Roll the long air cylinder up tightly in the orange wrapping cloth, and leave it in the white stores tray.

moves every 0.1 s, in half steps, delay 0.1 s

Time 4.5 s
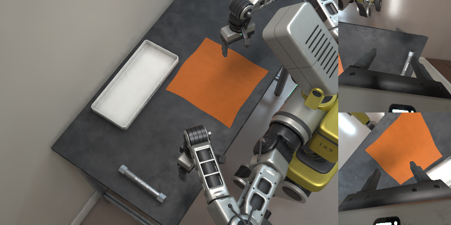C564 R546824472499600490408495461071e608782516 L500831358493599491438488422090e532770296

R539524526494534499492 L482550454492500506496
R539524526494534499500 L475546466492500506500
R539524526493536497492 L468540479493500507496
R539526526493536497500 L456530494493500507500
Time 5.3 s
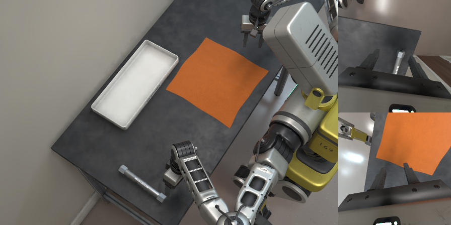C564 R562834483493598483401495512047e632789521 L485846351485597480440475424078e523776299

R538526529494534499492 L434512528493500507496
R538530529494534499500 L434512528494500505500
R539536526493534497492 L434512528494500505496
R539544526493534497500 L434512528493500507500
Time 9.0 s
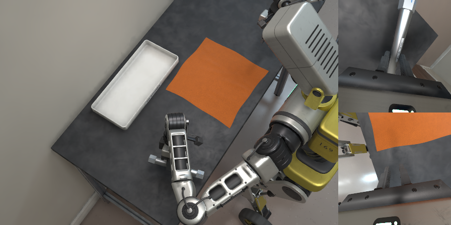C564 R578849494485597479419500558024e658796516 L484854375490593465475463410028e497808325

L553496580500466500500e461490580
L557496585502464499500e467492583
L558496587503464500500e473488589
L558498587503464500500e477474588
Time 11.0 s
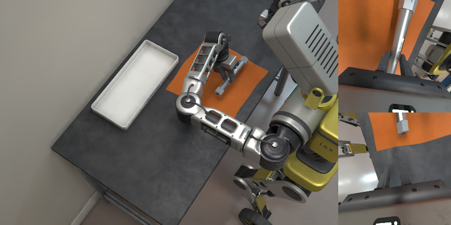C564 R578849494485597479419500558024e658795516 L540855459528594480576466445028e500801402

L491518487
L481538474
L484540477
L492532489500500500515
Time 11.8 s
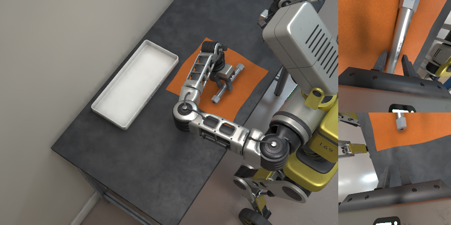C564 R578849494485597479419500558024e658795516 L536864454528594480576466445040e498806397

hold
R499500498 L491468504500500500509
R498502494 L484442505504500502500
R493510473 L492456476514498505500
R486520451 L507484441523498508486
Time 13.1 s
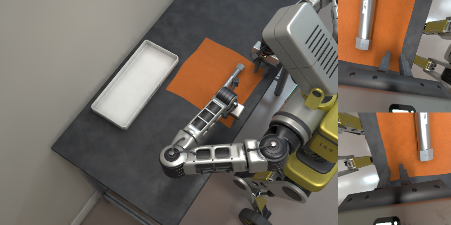C564 R571865468485597479419500558024e639802520 L540865426516597521581499442024e487805358

R500512503 L500512500
R501506502
hold
hold
hold
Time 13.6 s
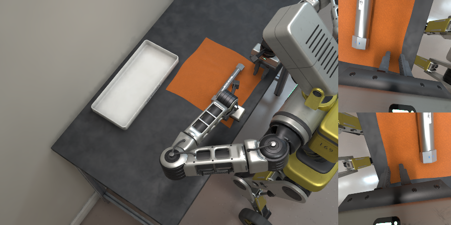C564 R571866468485596479419500558024e638802520 L540866426515597521581500442024e488806357

R498506504502500499490 L497504502500500500490
R495504506502500499490 L494504505500500500490
R491504509500500500492 L490504507500500500490
R491504509500500500493 L489504505498500501493
R495504506 L491504504498500501493
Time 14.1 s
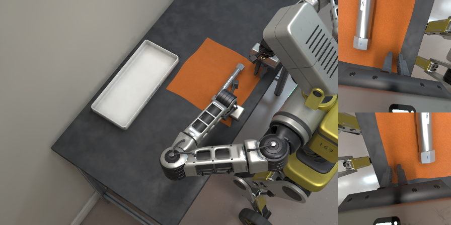C564 R570866469485597479419500558007e637802520 L539866426515596522581500441014e488806357

R495504506500500500495 L494504505500500500493
hold
hold
L497504500498500501495
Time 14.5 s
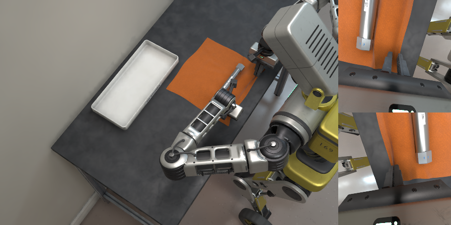C564 R569866469485597479419500558002e637802520 L538866427515596522581500441004e487806357

hold
hold
hold
hold
R490482510492500486500 L487482507489500488500
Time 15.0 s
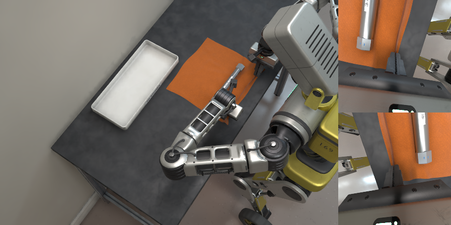C564 R569866469485597479419500558002e637802520 L538866427515596522581501441002e487806357

R478460518484500475500 L478460514480500475500
R468456523479500471500 L468456523478500469500
R463466527479500471500 L463464527478500469500
R458478530479500471500 L459478529479500471500
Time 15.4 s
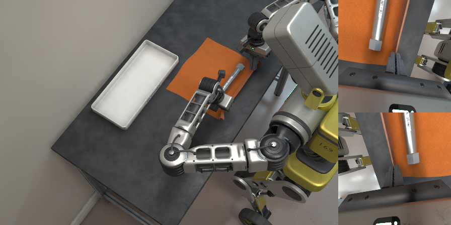C564 R564859473502594467421522557002e630800521 L533859431532594508579478443002e487803359

R456490532479500471500 L458490530479500471500
R459500529479500471500 L459500529479500471500
R463508527480500472500 L463506527480500472500
R468514523483500473500 L468514523481500474500
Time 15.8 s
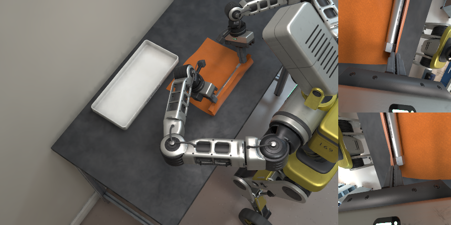C564 R553858481525583450430551550002e611803518 L523857438555583492570449450002e488806371

R475518520485500476500 L474518519485500479500
R483520515489500485500 L482522513489500485500
R489520508494502492500 L489520508494500492500
R494514505 L492512503498500497500
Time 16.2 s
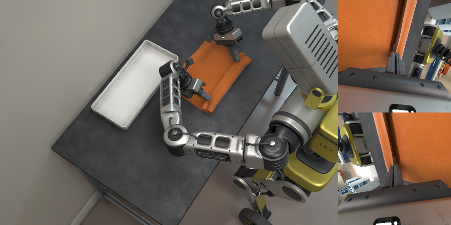C564 R549861484534575443437563545002e602806514 L519861441565575485562437454002e490810378

L496506501
L500502500
hold
hold
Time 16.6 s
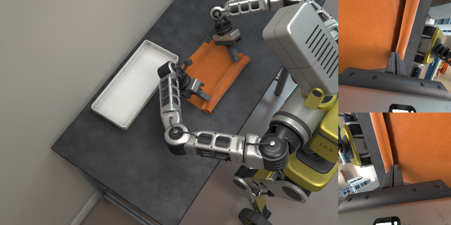C564 R549862484535574443438564545002e600807513 L518862442566574485562436455002e491811379

R501500502500500500516 L500500500500500500516
hold
R500500500
hold
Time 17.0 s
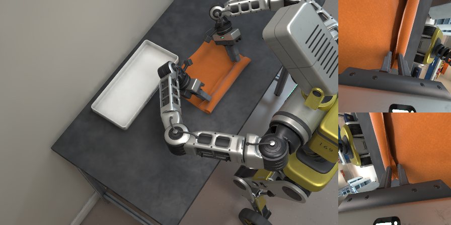C564 R549862484535574443438564545018e601807513 L518862441566574485562436455018e491811379

R497498500501500502514 L498498501501500502514
R492484503511500515500 L495484506511500515500
R488470504522500531515 L491470511522500531515
R495468489529500541500e556454526 L507468510528500542500
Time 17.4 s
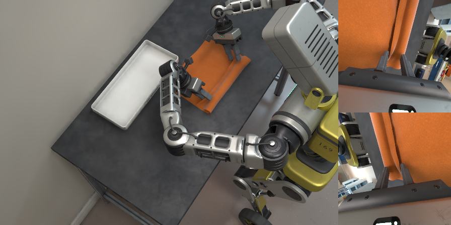C564 R548860485529580447433556549045e602806514 L517860443559580489567444451045e490809378

R501474474533500545506e569460524 L525474507532500544506e487456458
R511486470535500549500 L528484502526500536500e491464464
R514496472536500550503 L524492500519500526503
R516508474535500549500 L520504498512500516500
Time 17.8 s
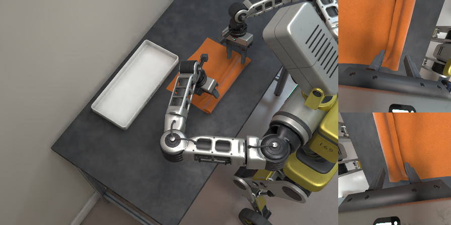C564 R549856479492596475420509559056e620797520 L523855444531595509579479443056e487800369

R512514476535498549496 L516506498508500511500
R507522483534498547500 L512504499505500506500
R499530488532500544494
R494528495523500535500 L500502500500500500500
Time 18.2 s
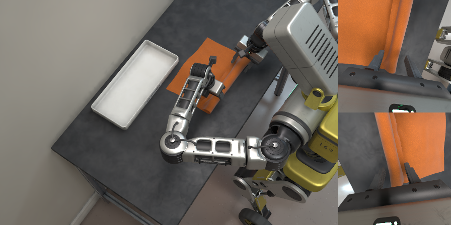C564 R551859475462592497423470556045e628798521 L525856443526596513580486442056e487799368

R490522497515500524500
R493512500509500513500
hold
hold
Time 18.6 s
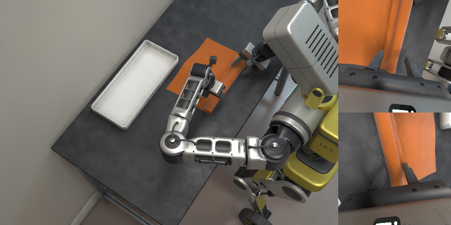C564 R549863474448585506429453552045e630804520 L525856443526596513580486442056e487800368

R498504501499500498460 L500500500
R498504501500500500460
R498502501500500500470
hold
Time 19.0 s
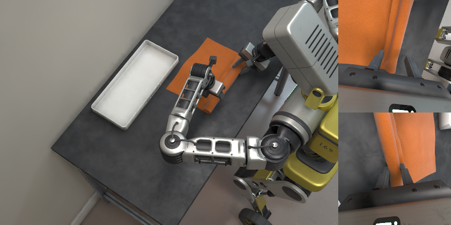C564 R549863474448585505429453552030e630804520 L525856443526596513580486442056e487800368

R500502503498500494500 L500502500502500503500
R498504504486500478500 L500508503512500516500
R496502505472500458500 L500512503522500531500
R495504506462500444500e462504498 L501518504529500541497
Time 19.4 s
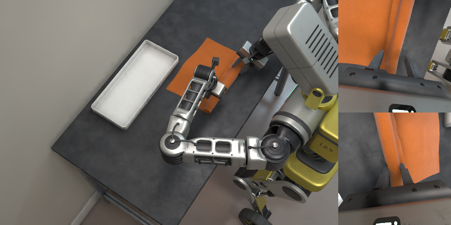C564 R549863475461592496423470556030e627801521 L525857443514597521581501441056e487799366

R496504505455500434500e441526491 L500524507533500545500
R498506504450500430500 L501524509533500545493
R497506500452500434500 L500520507528500539500
R499504498461498447500 L501512504520500528500
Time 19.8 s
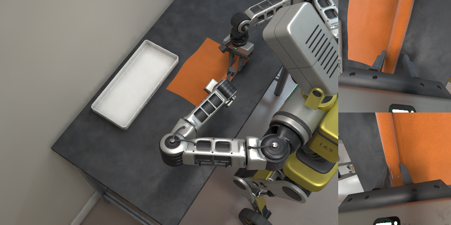C564 R547863476502594466421522558030e616804519 L525862445486590542575537445046e487801367

R499504498475498469500 L501506502509500513500
R500504497488500487514 L501502502502500503460
R500502497496500495511 L500502503500500500460
L500504500499500498490
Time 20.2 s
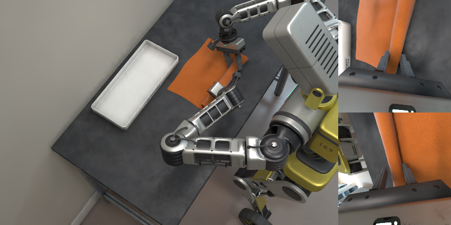C564 R547863476521585452429547552042e606807515 L526863445478585548571547448030e488804368

L500504500499500498490
R500502500509500513514 L498504501490500490490e499504496
R500498503530500542500 L496504501473500466500e499504488
R496496505545500562507 L494504502461500447500e500508490
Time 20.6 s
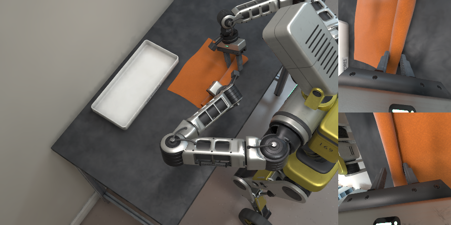C564 R547863476509592463423530556055e611805518 L525863446488591540576534445030e488804367

R495498504548498566500 L494504502457500440500e504522505
R495498504547498565492 L497506502455500438500
R495500504541500560500 L498506501455500438500
R496504501535500551500e541516502 L501508502457500437500
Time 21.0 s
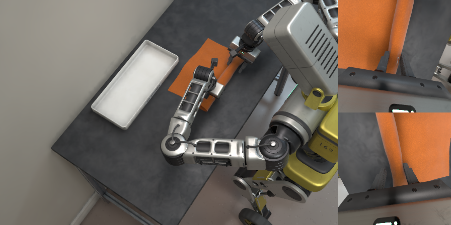C564 R546863477462593496423471556046e626804520 L524862446530595509580480443030e489808372

R497504500525500534500 L501506502468500452500
R497500500511500515460 L501506502483500473515
R497502502502500503460 L502506499495500489511
R500504503499500498490 L500502500499500498514
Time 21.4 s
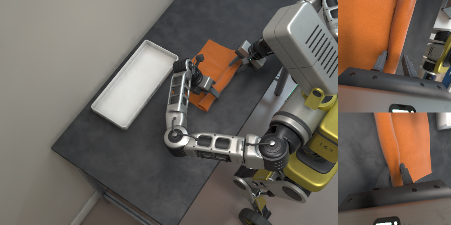C564 R546863477448585506429453552030e629806520 L524863446552585495572453448041e491811378

R498504504490500483490 L498500501513500518500
R496504508475500462490e473490500 L497498502532500544500
R495502506465500449500e456506494 L495496504542500558500
R497502502459500440500e441518491 L495496504547500565500
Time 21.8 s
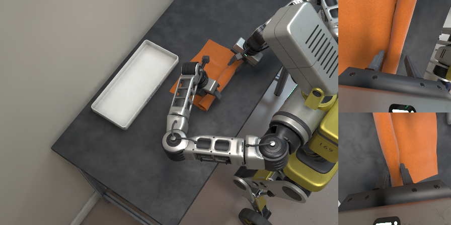C564 R545863478464593495422473557030e627805520 L523863447531595508579479443055e489809373

R497502502455500438500 L495500504547500565490e493478470
R494502502455498438500 L495502504542502558500
R494502502456498443500 L496502505536502550500
R496500501467500457500 L498502504525500531500
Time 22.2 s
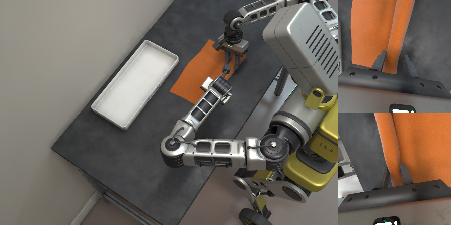C564 R544863478507593463423528557030e612808518 L523863447487591540575535445045e488805367

R499500498482500476515 L500500503512500513460
R499500498493498490511 L497500502504500505460
L498504501500498500490
L498504501499500498490
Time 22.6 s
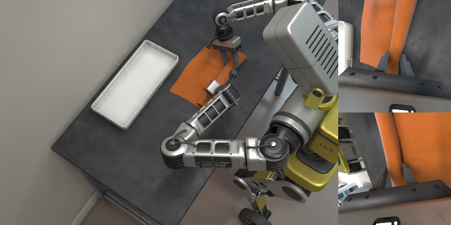C564 R544863478522585452429547552041e603810514 L522863448478585548572548449030e488807367

R500502500502500503514 L499502498496500498490
R498500501518500524500 L496504501484500482500e500504497
R498496504536500550508 L494502502468500459500
R496498505546500563500 L495502504459500443500e503512508
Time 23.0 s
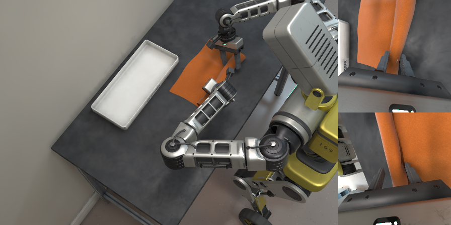C564 R544863478511592461423532556055e606809515 L522863448487590541575536445030e488807366

R494498505549500568500 L497502502455500438500e508526524
R494500502546500568493 L498502501456500436500
R496502501541500560500e556506506 L500506503456500436500
R496502501530498545500 L500506503461502442500
